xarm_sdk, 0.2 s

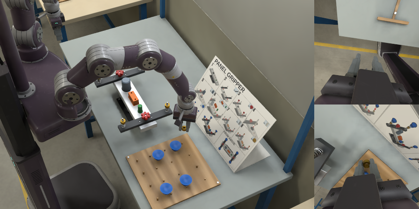R 466 -360 64, 1 0 -100, 68 -73 1, 21. L 261 408 167, 0 0 -100, -21 -98 0, 37. Base. Camera -271 -1192 1448, 39 54 -74, 82 -58 0
right.set_servo_cartesian([466.4, -360.1, 64.1, 179.6, -0.3, 42.7])
right.set_gripper_position(186)
left.set_servo_cartesian([260.9, 407.8, 167.0, -179.9, 0.1, -12.2])
left.set_gripper_position(335)
base.move(0.0, 0.0, 0.0)

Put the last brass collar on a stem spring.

right.set_servo_cartesian([489.1, -319.1, 85.3, 180.2, -0.2, 47.2])
right.set_gripper_position(3)
left.set_servo_cartesian([261.2, 408.0, 166.9, -180.0, 0.2, -12.2])
